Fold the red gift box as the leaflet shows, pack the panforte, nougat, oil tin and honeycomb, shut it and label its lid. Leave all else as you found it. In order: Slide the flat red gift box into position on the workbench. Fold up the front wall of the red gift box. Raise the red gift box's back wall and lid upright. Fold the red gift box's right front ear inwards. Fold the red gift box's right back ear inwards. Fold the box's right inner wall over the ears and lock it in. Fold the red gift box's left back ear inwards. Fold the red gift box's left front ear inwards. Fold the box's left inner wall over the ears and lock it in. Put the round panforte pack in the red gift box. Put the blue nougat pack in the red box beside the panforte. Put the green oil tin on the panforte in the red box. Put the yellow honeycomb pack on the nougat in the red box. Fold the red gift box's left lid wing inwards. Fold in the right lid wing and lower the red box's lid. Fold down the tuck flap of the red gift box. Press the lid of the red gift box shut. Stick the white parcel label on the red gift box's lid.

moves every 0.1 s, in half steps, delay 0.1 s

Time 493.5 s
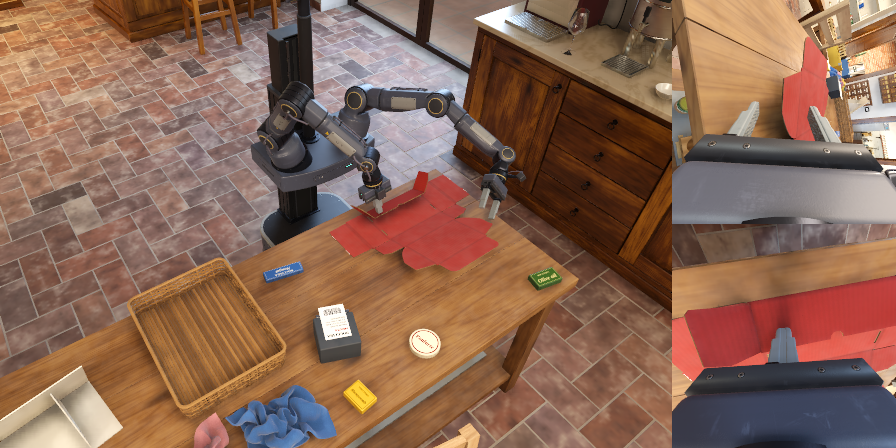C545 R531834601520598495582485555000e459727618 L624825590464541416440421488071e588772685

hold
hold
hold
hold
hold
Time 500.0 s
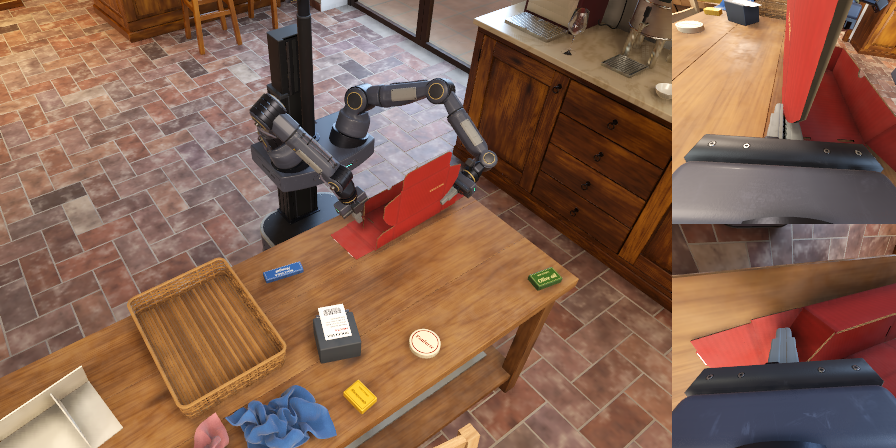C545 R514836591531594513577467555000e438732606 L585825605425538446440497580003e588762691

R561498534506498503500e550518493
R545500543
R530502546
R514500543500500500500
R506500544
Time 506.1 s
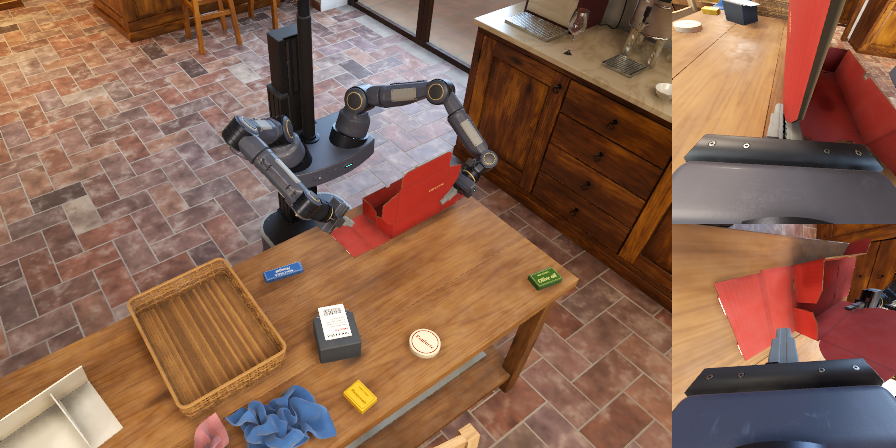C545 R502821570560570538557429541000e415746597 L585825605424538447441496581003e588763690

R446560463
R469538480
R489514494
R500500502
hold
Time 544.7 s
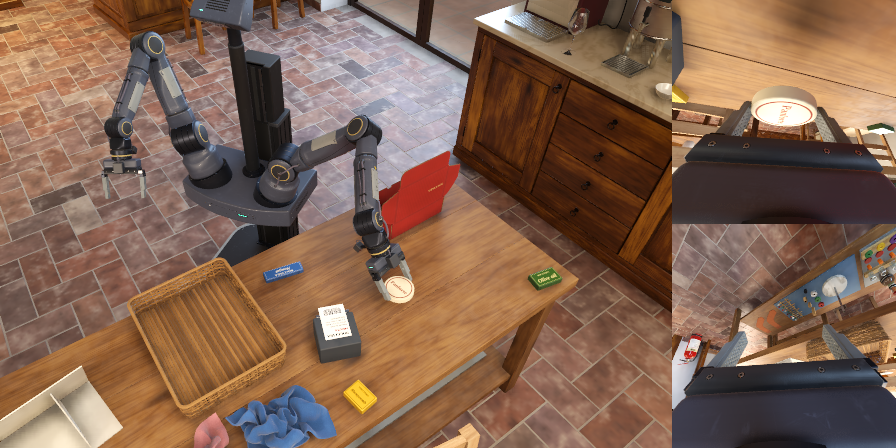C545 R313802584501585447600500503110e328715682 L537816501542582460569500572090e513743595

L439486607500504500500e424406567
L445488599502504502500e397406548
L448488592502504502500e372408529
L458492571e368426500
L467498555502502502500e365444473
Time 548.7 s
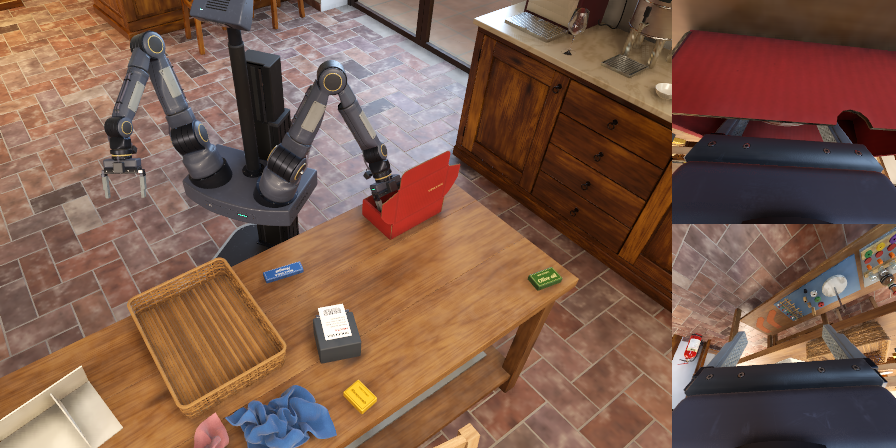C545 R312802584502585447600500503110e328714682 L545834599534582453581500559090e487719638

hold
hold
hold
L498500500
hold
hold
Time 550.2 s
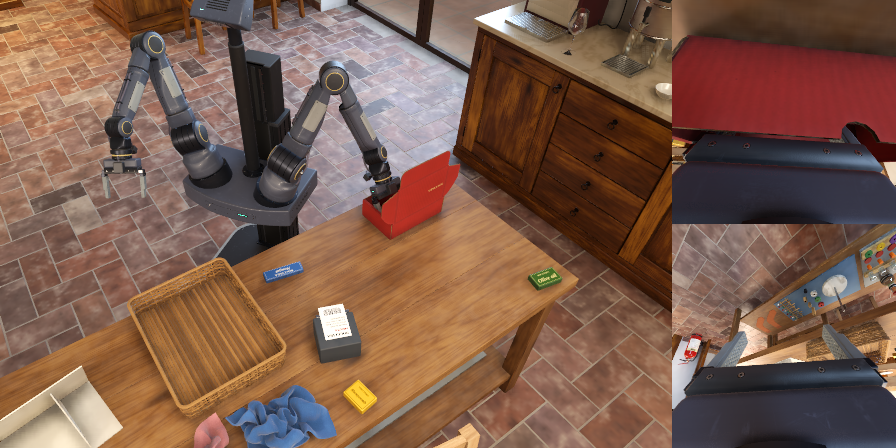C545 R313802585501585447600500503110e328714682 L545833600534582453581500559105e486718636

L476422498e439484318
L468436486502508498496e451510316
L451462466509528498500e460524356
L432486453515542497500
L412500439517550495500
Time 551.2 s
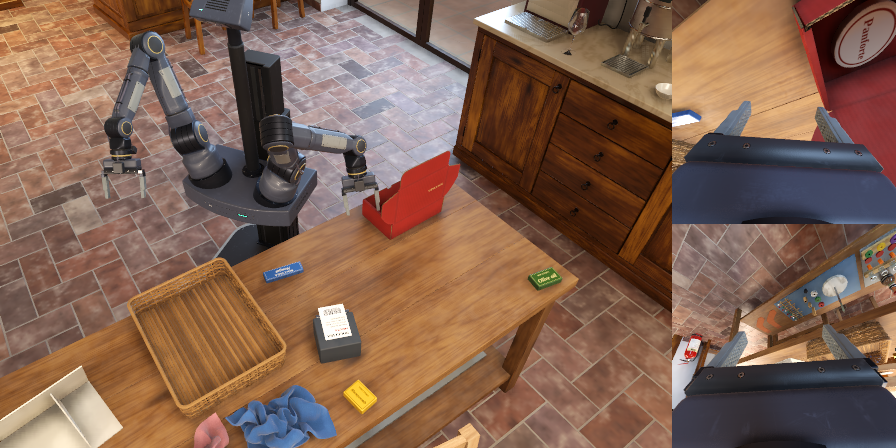C545 R312802584501585447600500503110e328715682 L512815579514590460599487505093e445725566

L401506432519552495500
L405504433519552495496e374546509
L401504432519552495500e377548524
L401504432519552495496e387546536
L403504433519552495500e404542543
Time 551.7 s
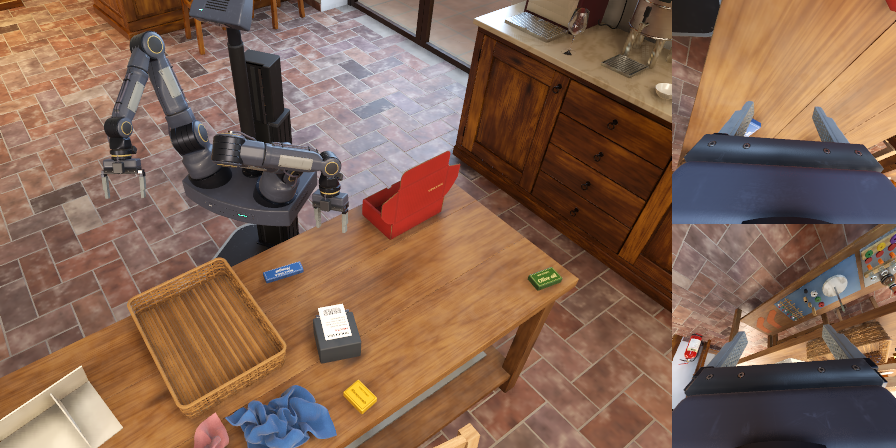C545 R312802584501585447600500503110e328714682 L485816560503596474588485455085e409737566

L405504433519552497496e422536544
L405504433519552497500e437532541
L405504433519552495496e448528537
L405504433519552495500e460526529
L423504445515542497496e474520518
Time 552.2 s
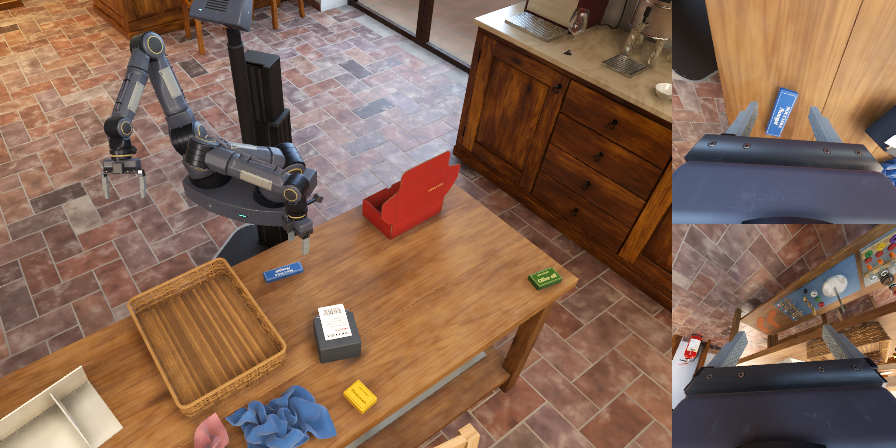C545 R312802584501585447600500503110e328715682 L458818541499600493555495417073e388748577

L459502470506524499500e491510506
L491498492502506502496
hold
L504498501498498500496
L504500501498500500500
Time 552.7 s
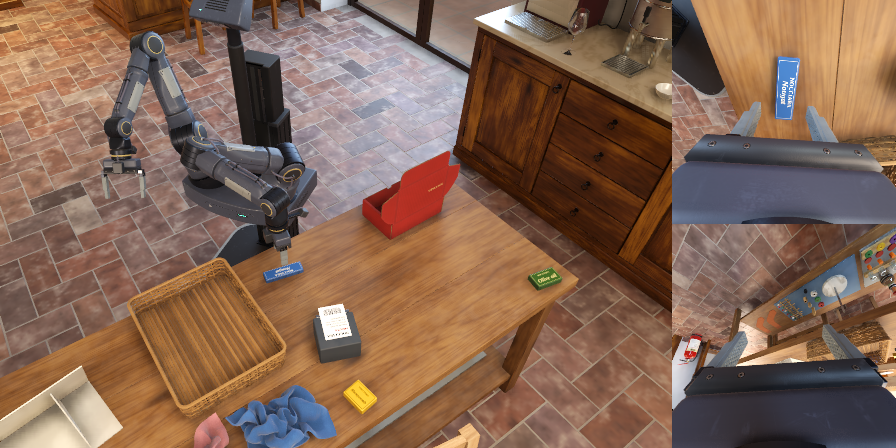C545 R312802584502585447600500503110e328715682 L447818534500600501538501407065e385751579

L502500502500500500496
hold
L502500500500500502496
L504526499
L505562497e495526481
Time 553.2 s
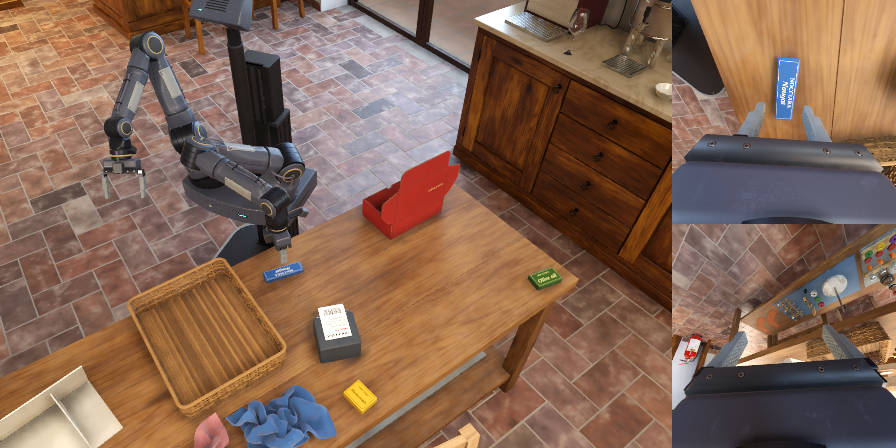C545 R312802584502585447600500503110e328715682 L447819534500600500538500407053e385751579

L502576498e492538476
L500572500500500500496
L502558500
L502544502498500500496
L502528502
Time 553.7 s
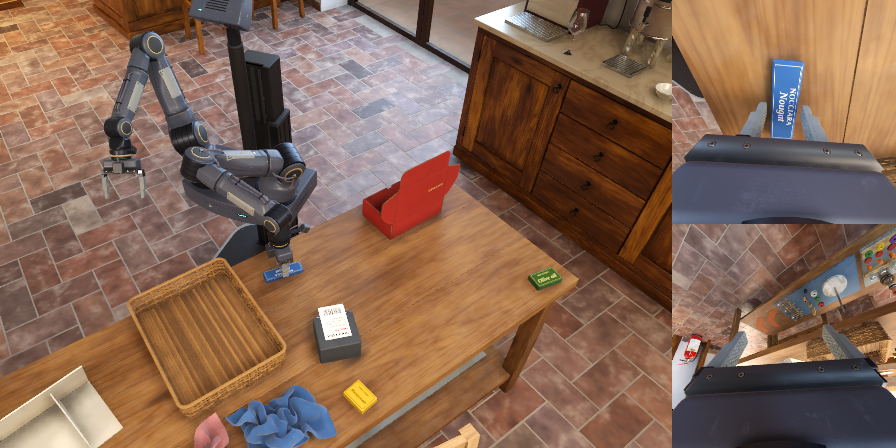C545 R312802584502585447600500503110e328715682 L448836533500600500538501407049e384758574

L502510500500500500496
Le496508497
L500498500500500500496
hold
L502498502500500500496
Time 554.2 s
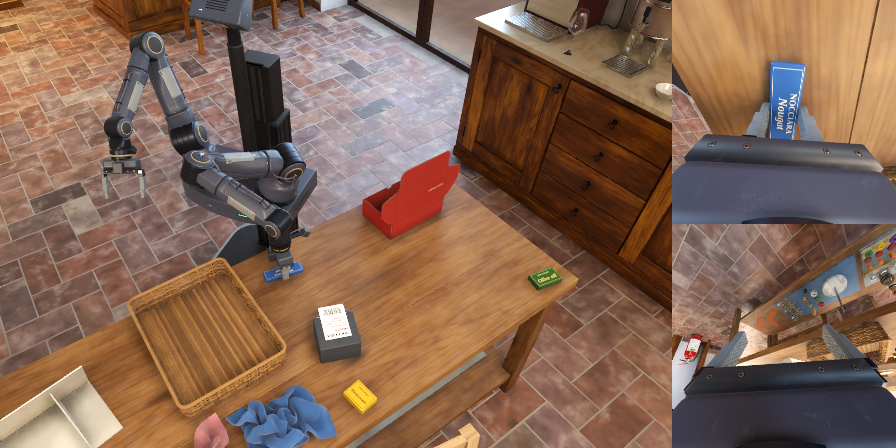C545 R312802584502585447600500503110e328714682 L448840533500600500538500407040e384760573

hold
L502498500500500500496
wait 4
L502500502
hold
L502498502
hold
hold
L502478500500492500500
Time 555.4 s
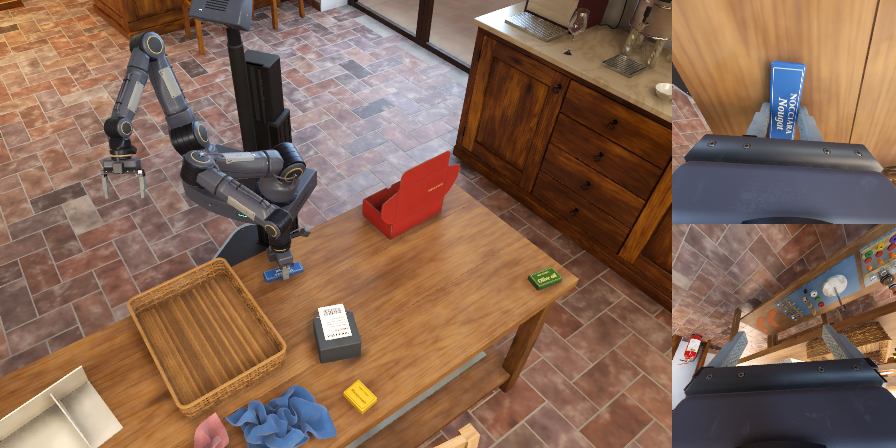C545 R312802584502585447600500503110e328714682 L448840534500600500538500407039e384760573

L504452503500484500500
L510424510500478500500e503472519
L521410520500474500500e507470518
L542430538500466502500e514472503
L563462557500458500500e521480486
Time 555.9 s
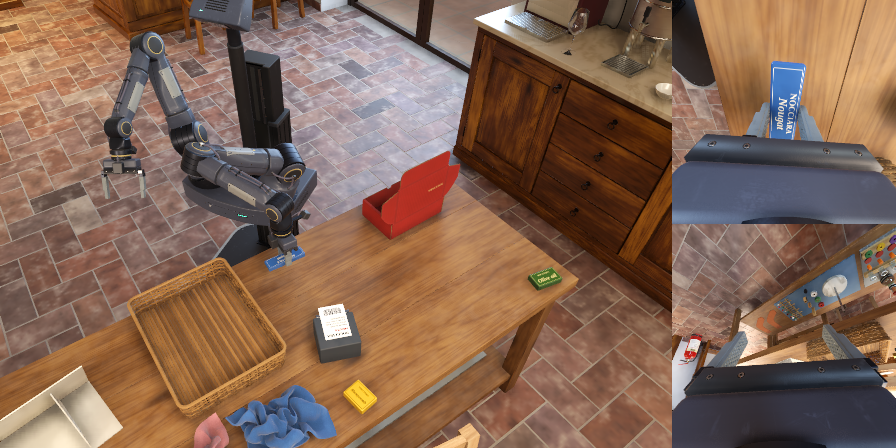C545 R312802584502585447600500503110e328715682 L451823536500600500554500416039e385754576

L578482572500458500500e532484471
L588484582500460500500e544480461
L590486582500462500500e557476456
L590486582502462498500e568474454
L590484582502462498500e578474454
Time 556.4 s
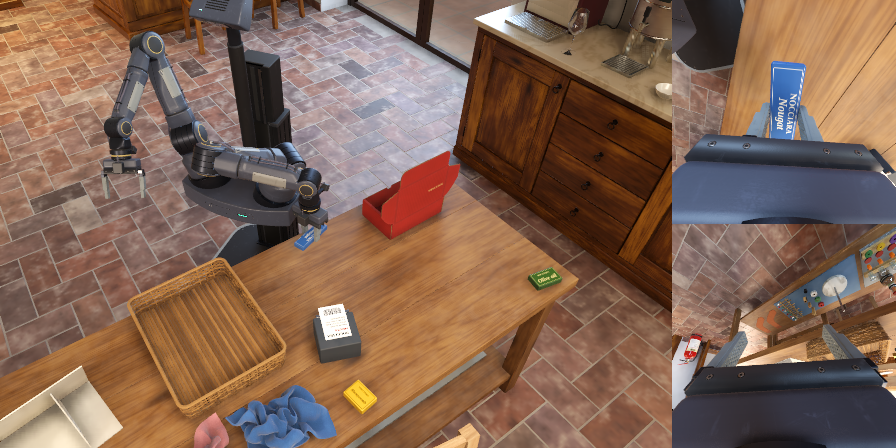C545 R312802584502585447600500503110e328714682 L473818557499600499582500443039e395748569

L590484584500462500500e590474452
L592484584500462500500e604472456
L594484585502460498500e615470465
L592484584502460498500e621472474
L592484584500460498500e625472487
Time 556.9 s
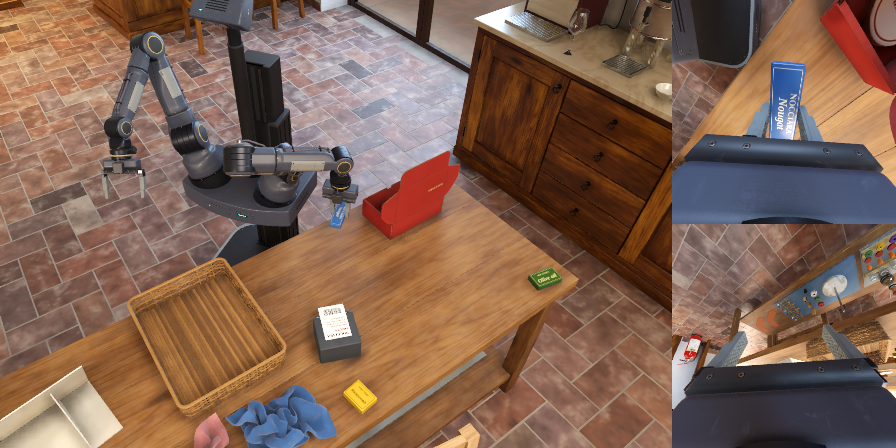C545 R312802584502585447600500503110e328715682 L497814579500600500597500476039e421739557

L592484582500458498500e627476497
L591484580500454500500e625482507
L592486574500452500500e623484519
L593488566500456498500e613486529
L605488558500462498500e613490538
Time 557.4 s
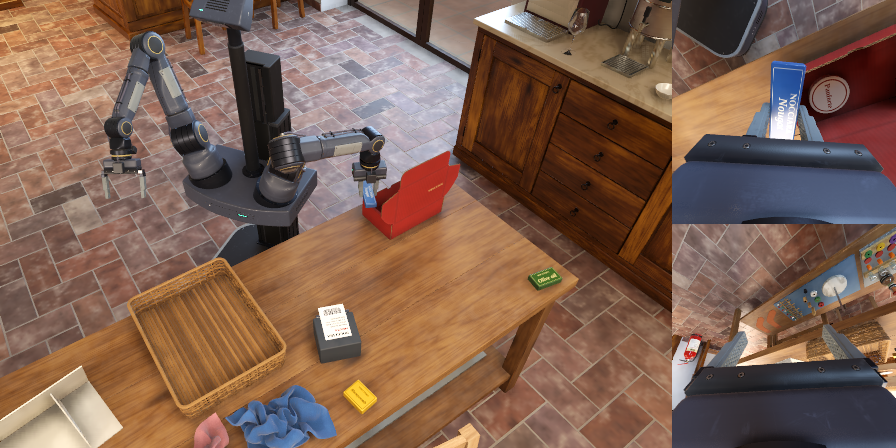C545 R312802584502585447600500503110e328715682 L522810600499600500598501518039e455733558

L609492549500470498500e608498543
L615494540500470498500e606512540
L620498531500468498500e607530534
L616508524500466498500e603550525
L604524520500466500500e594562520
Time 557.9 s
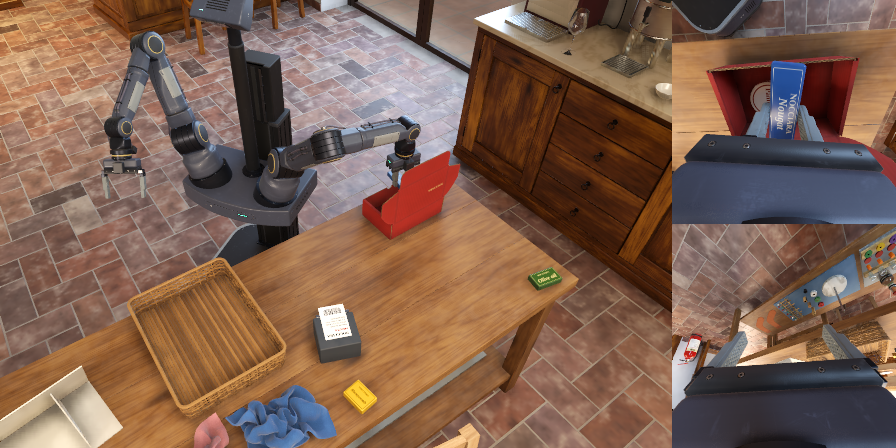C545 R312802584502585447600500503110e328715682 L552809612500600500588500548039e485735568

L567552511500478500500e570556509
L530576504e540546495
L509586498498500498500e525542488
L500586498e519540487
L498572498e516534491
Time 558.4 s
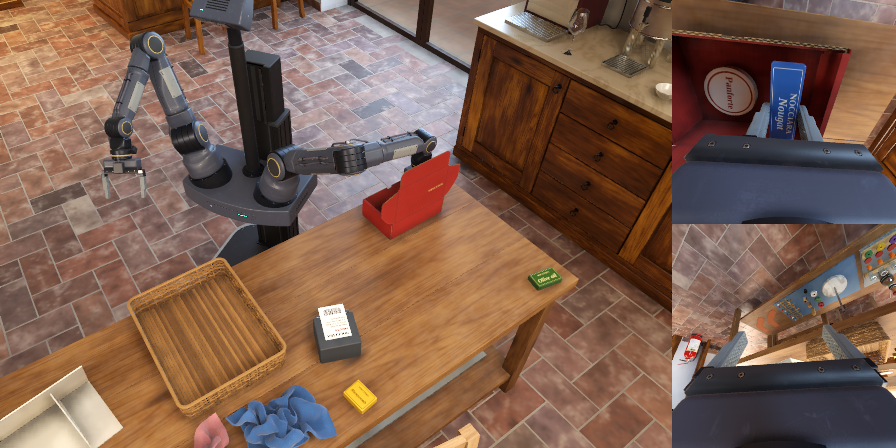C545 R313802584502585447600500503110e328714682 L564826614500600500581500559039e502749570

L498554500
L498538502
L498528500500500500515
L500514500
L498504500
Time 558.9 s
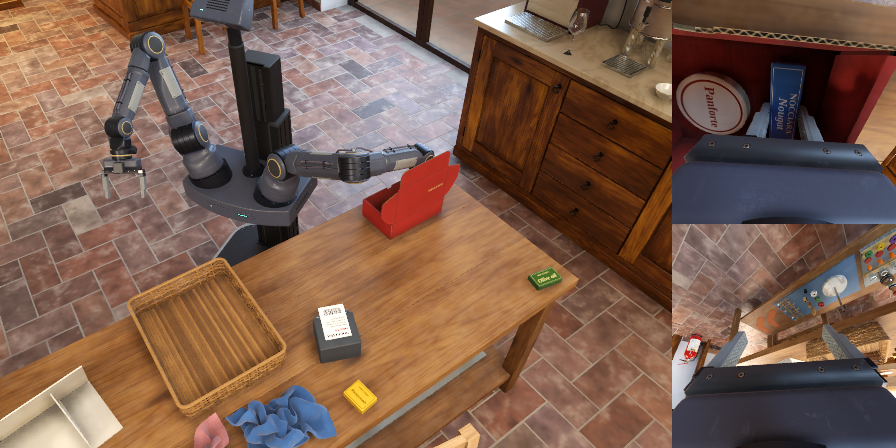C545 R313802584501585447600500503110e328715682 L564838614500600500581500559039e505755569

hold
hold
hold
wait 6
L495456505
L490414510e478458508
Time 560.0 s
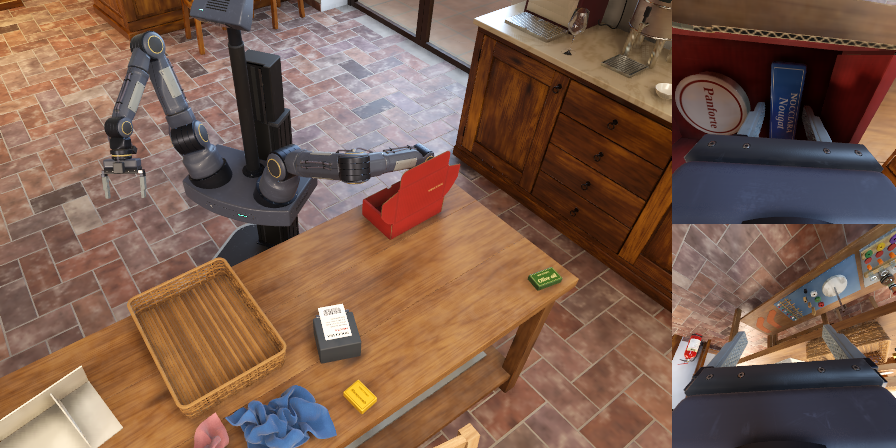C545 R313802584501585447600500503110e328715682 L564839614500600500581500559054e505755568

L486396512e472452509
L479402512498502500540e469448513
L459420513489510496540e457430522
L435440512478518490540e445416534
L414452512470524486540e432406548
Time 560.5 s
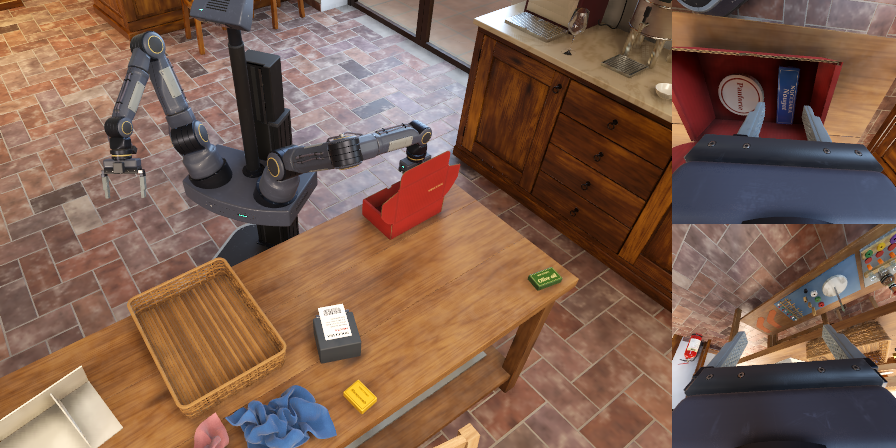C545 R312802584501585447600500503110e328715682 L560817616501600498582500558054e497741572

L404462512468528486540e427410562
L398466511468530488535e429424562
L399466509468528488500e447450545
L399466509466528485500e467472524
L405466509470526486500
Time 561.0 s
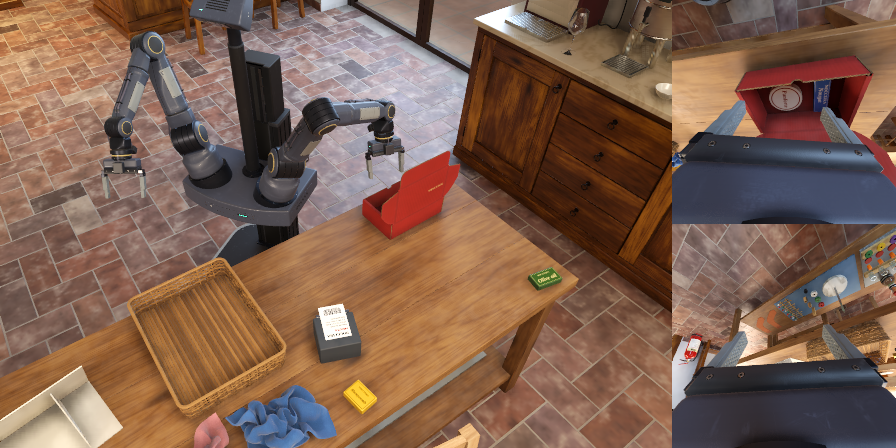C545 R312802584501585447600500503110e328715682 L533804619510593466594502534110e479720586

L440476507481516492500
L481490503492506499500
hold
hold
hold
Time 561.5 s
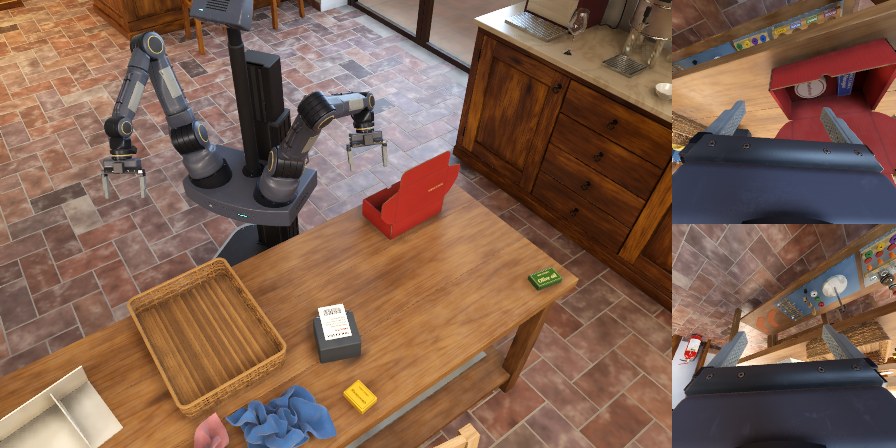C545 R312802584501585447600500503110e328715682 L520800621511586451598500521110e477718588

hold
B499501499
B495502497
B489504495
B482506492
B476509489
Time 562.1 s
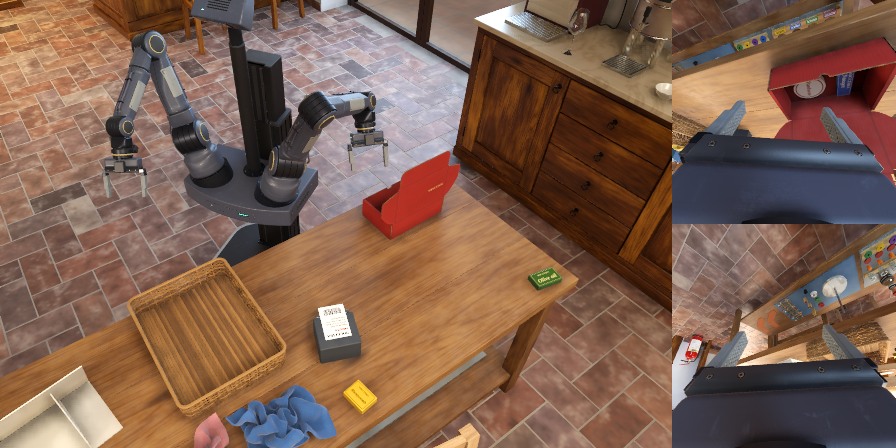C545 R313802587501585447600500502110e330715684 L521799621511586451598500521110e478718589

B471511486
B467513483
B462515481
B457517479
B452519477
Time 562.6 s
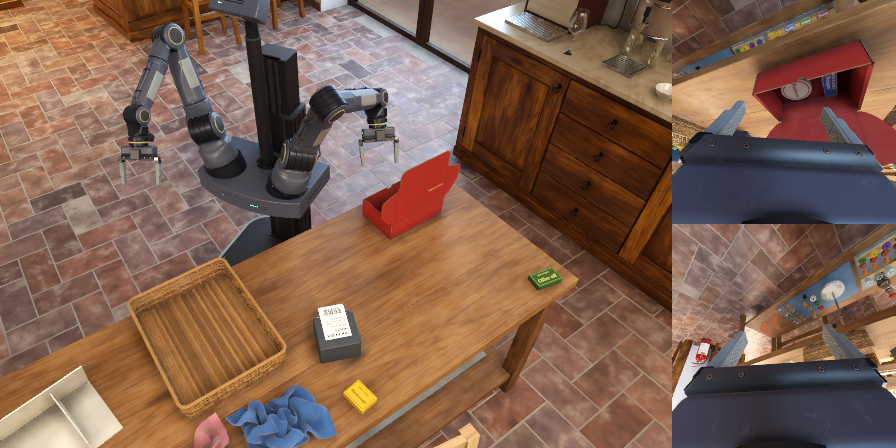C545 R322802605498585447600500496110e344715702 L532799628508586450599500515110e487718598

B448521474
B444523472
B442523471
B437525469
B435526469
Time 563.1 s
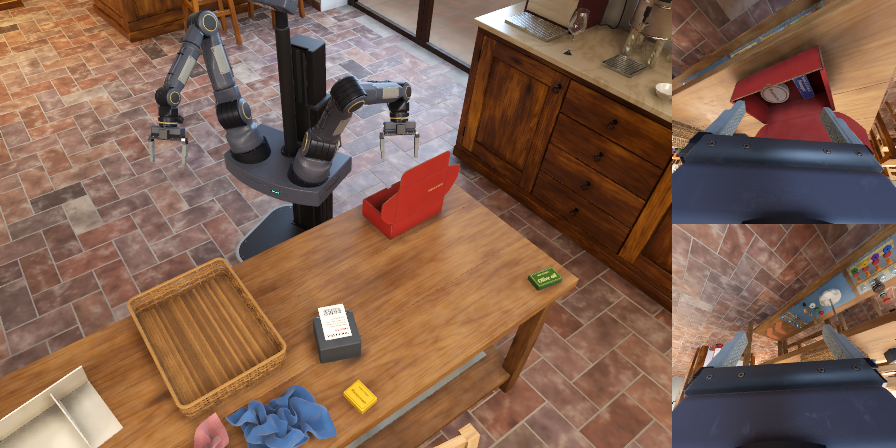C545 R340802635493585447599500487110e371715729 L551799637503586450600500505110e503718612

B435526469
B432528466
B433528466
L500500500 B433528467
B431528466
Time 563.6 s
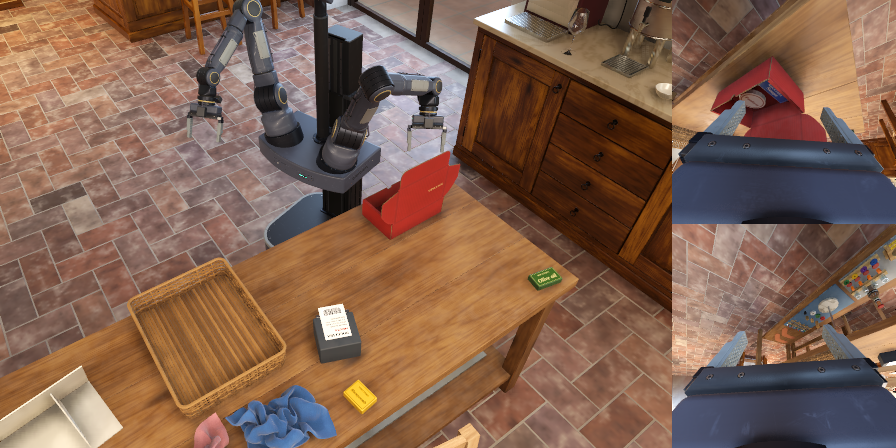C545 R366802671486585448597500475110e409715760 L576799647497586450600500493110e525718628

B434526468
B435526468
B438526469
B439525470
B442523472
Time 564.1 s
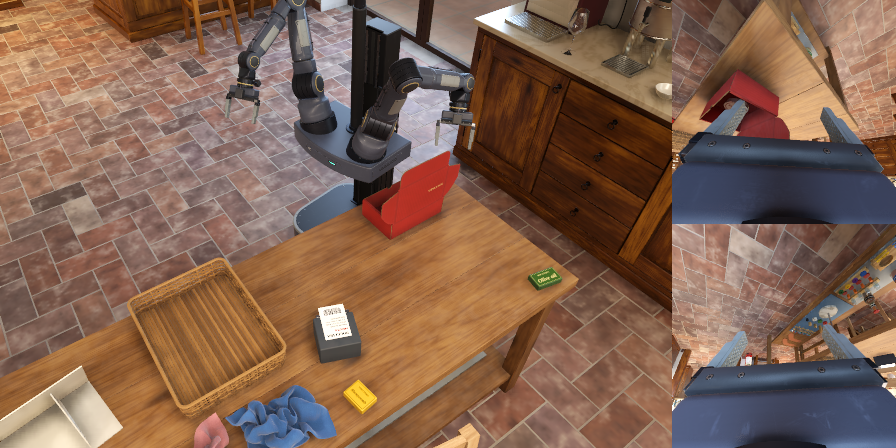C545 R397802703480585451593500463110e451715786 L602799653490586450598500481110e550718640

B445522473
B449521474
B453519477
B457517479
B461515481
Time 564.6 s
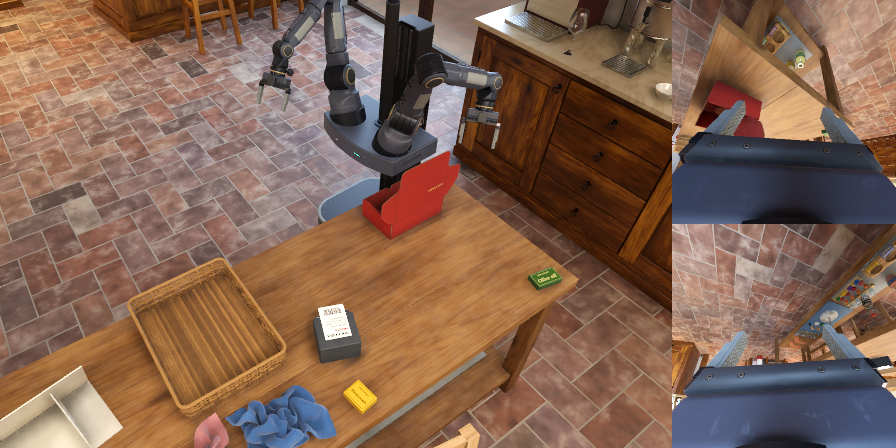C545 R425802725475585453589500454110e486715803 L624800655485586452596500471110e570718648

B466513483
B472511486
B477508489
B483506492
B489504495
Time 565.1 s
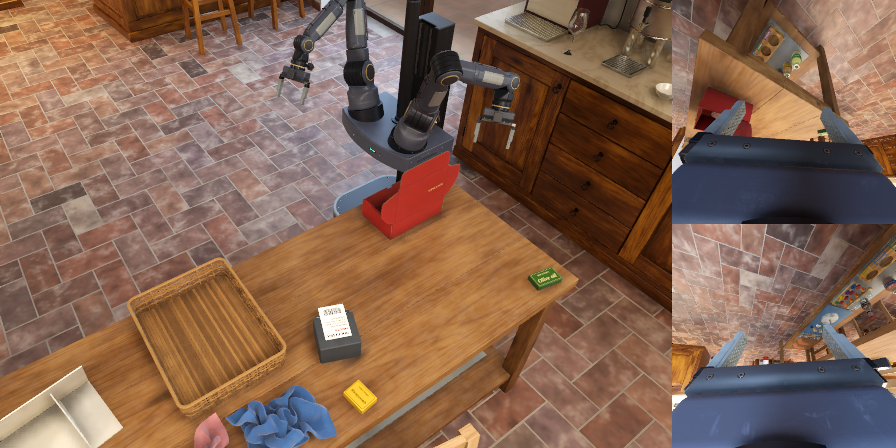C545 R442802738472585454586500448110e508715811 L637800656482586453594500465110e583718652

hold
hold
hold
hold
hold
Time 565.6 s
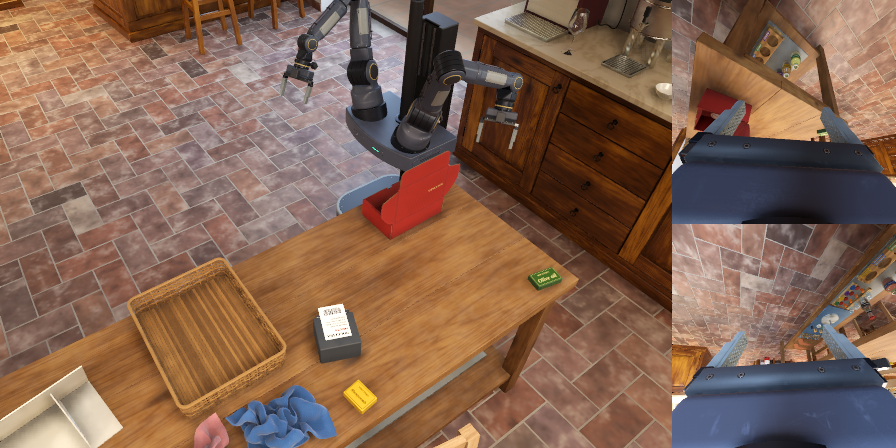C545 R445802739472585455585500448110e512715813 L639799656482586453593500464110e585718652

hold
L502500500502500500500
L504502499506500501500
L507506497508498501500
L511508496512498502500
L516510493516498501500e502508488
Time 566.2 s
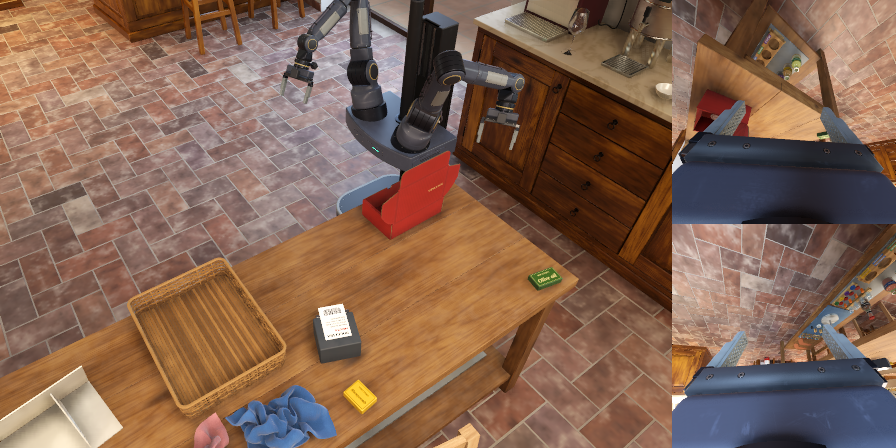C545 R445802739472585455585500448110e512715813 L639800655482588456594502465110e585718652

L518514489520496502500e501510482
L523516486524496501500
L526518482527496499500
L531520477527494497500
L534520472528492493500e504514480
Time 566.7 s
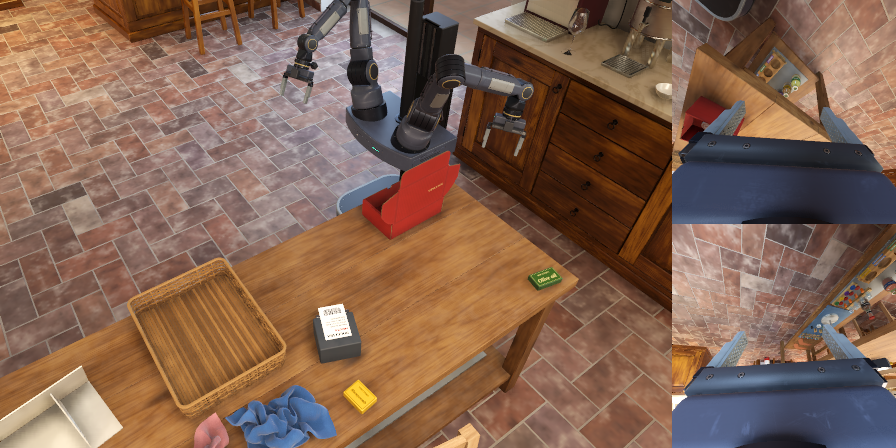C545 R445802739472585455585500448110e512714812 L645804652482595474595510469110e585720649

L537522464526492491500e503514482
L539524454525492488500e508514481
L543526445523492486500e510516479
L543528435522490482500e510516479
L538530426516490481500e512518482
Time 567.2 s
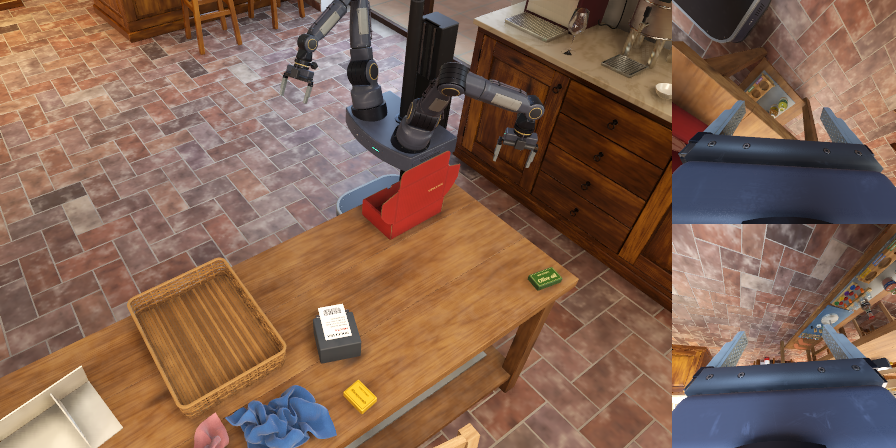C545 R445802739472585455585500448110e512714812 L655811641491600497597508479110e588724643

L535532413510490479500e514518482
L532532404504490478500e515520483
L526532395498490477500e517520483
L519532390492490480500e519518483
L512530382487488483500e523518486
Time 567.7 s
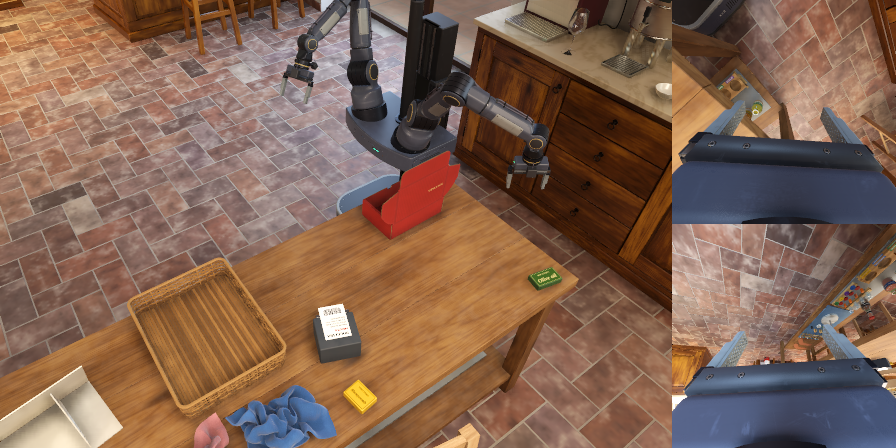C545 R445802739472585455585500448110e512715813 L664820616510599506599491488110e592730638

L505528377481486484500e525520486
L496522379476486487500e522520490
L489518376471486491500e524520490
L484510381469484494500e526518493
L481504386468484498500e526516493
